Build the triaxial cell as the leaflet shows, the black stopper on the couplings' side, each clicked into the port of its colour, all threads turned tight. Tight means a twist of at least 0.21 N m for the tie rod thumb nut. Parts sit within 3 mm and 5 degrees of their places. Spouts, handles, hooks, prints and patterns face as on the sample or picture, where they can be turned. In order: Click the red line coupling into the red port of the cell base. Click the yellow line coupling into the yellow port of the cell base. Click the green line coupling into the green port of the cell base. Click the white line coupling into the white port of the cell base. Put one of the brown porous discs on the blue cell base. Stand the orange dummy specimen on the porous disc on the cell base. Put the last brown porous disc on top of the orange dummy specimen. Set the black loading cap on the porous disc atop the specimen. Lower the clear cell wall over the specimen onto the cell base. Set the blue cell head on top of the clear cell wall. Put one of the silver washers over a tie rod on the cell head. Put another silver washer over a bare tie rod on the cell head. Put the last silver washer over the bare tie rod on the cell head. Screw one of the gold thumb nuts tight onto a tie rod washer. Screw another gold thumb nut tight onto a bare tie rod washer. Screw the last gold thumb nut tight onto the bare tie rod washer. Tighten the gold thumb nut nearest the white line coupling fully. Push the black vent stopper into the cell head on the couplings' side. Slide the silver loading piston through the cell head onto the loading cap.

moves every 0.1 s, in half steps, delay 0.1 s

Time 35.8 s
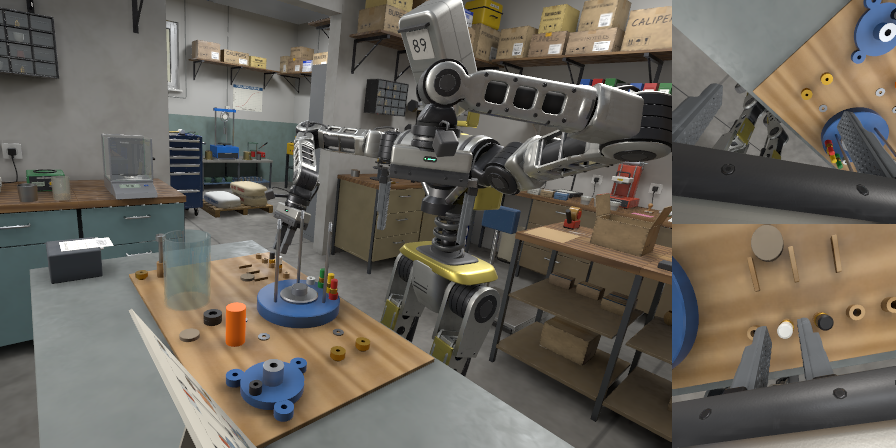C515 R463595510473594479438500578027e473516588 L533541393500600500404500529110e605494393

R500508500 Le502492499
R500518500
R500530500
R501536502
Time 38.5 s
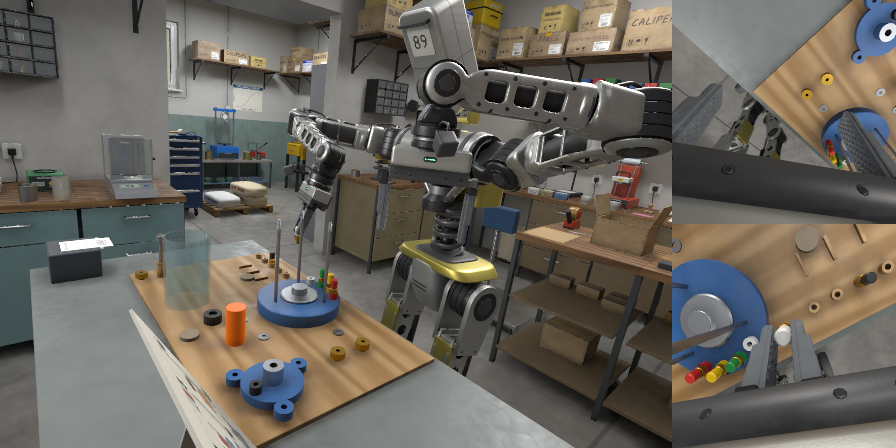C515 R479574490467594489467499595014e468506557 L533541393500600500404500529110e605493392

R537502456498522501500
R530504464500516500500
R520524475500512500500
R513550483500508500500
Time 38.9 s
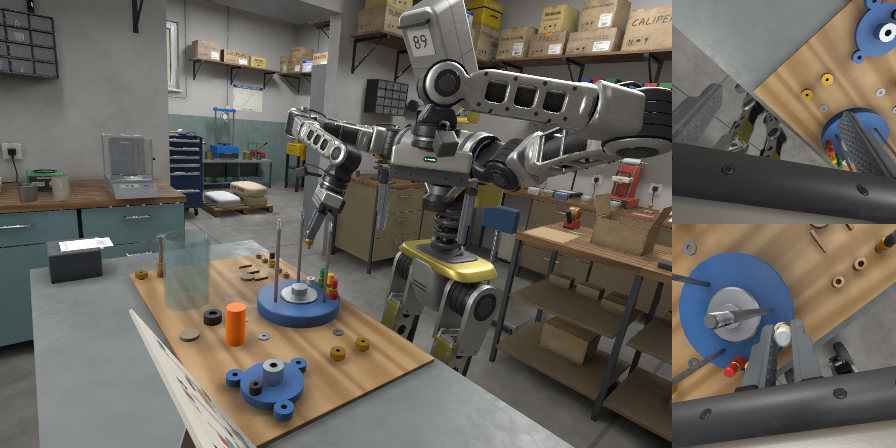C515 R486575480466594494482500598014e470508544 L533541393500600500404500529110e605493392

R507568492
R502570496499502498500
R502554499
R500534500
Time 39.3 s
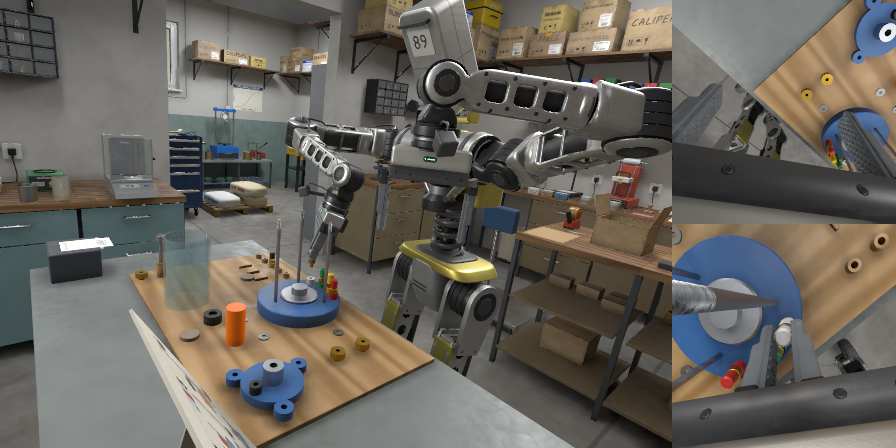C515 R487589479466594495486500599014e470516540 L533541393500600500404500529110e605493392

R500516500
hold
hold
hold
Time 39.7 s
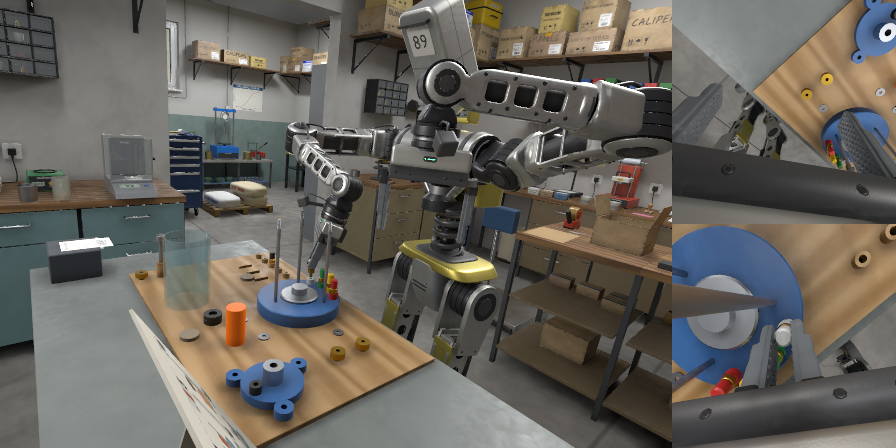C515 R487592479466594495485500599014e470517540 L533541393500600500404500529110e605493392

R500504500
R500508500
R500514500
R500516500
R500518500
